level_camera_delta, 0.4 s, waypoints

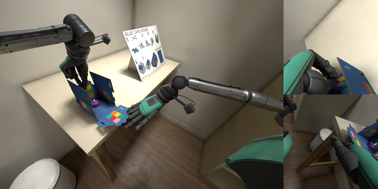R 54 391 257, 0 100 0, -95 0 -31, 29, tips 55 104 74, 26 141 100, 4 154 102, -17 144 98, -40 123 85. L -229 281 367, 7 98 -16, 82 -15 -55, 0, tips 15 -41 124, 24 -52 125, 5 -53 125, -10 -43 56, -22 -42 51. Base. Camera 1229, 6 66 75, 100 -8 0

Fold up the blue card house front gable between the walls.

R479465499500507500501t500500500i501502497m501499500r500501499l500500500 L509505493506500508501t503481492i497510496m500508496r500501500l500500500
